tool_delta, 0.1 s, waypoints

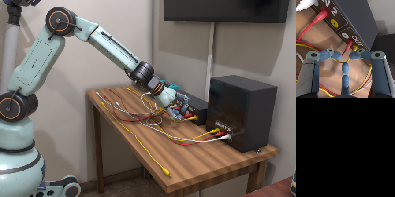R 146 387 966, 67 73 16, 55 -33 -77, 25, tips 0 -19 133, 16 9 132, -20 11 133. Base. Camera 436, 0 31 95, 100 -1 0

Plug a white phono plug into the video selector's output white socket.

R504477454511504486498t500500500i500500500m503499500 B500500500
